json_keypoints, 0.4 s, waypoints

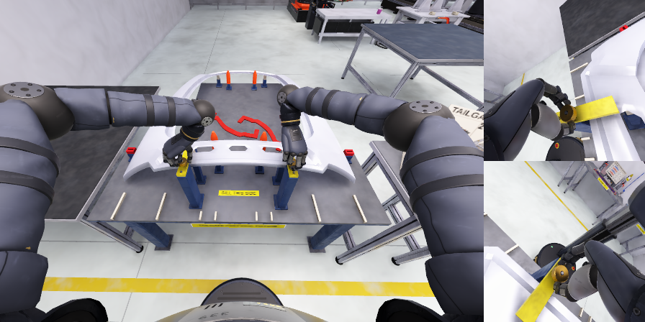R 528 -181 290, -1 0 -100, -98 -22 1, 29, tips 15 24 124, 24 68 126, 6 67 126, -10 40 66, -21 39 60. L 531 217 289, -1 0 -100, 24 -97 -1, 29, tips 15 -23 125, 24 -67 126, 6 -66 126, -10 -40 66, -21 -39 60. Base. Head 0 50. Camera 127 1 774, 64 0 -77, 0 -100 0
{"right": {"points": [528.7, -181.6, 409.6, 551.7, -175.9, 289.5, 504.1, -186.6, 289.7], "thumb": [15.0, 23.7, 124.5], "index": [24.0, 68.4, 126.0], "middle": [6.4, 66.5, 126.2], "ring": [-10.0, 40.1, 66.4], "little": [-20.9, 38.7, 59.9]}, "left": {"points": [532.6, 216.4, 409.1, 537.2, 193.3, 288.9, 525.7, 240.7, 289.3], "thumb": [14.9, -22.7, 124.7], "index": [23.7, -67.3, 126.1], "middle": [6.1, -65.7, 125.9], "ring": [-9.9, -40.1, 66.4], "little": [-21.4, -39.1, 59.8]}, "base": [0.0, 0.0, 0.000], "head": [0.001, 0.874]}

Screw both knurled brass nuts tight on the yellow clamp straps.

{"right": {"points": [528.8, -181.6, 408.5, 540.2, -190.7, 288.4, 517.0, -171.8, 288.5], "thumb": [17.4, 47.2, 117.1], "index": [22.1, 56.2, 121.5], "middle": [5.4, 58.4, 122.0], "ring": [-9.9, 40.0, 62.2], "little": [-20.2, 38.8, 55.8]}, "left": {"points": [532.6, 216.0, 409.1, 523.0, 204.3, 289.1, 541.6, 228.3, 289.1], "thumb": [17.0, -48.5, 116.5], "index": [21.7, -54.3, 121.8], "middle": [6.1, -56.0, 120.6], "ring": [-9.9, -40.1, 62.2], "little": [-20.4, -39.1, 56.6]}, "base": [0.1, 0.0, 0.000]}
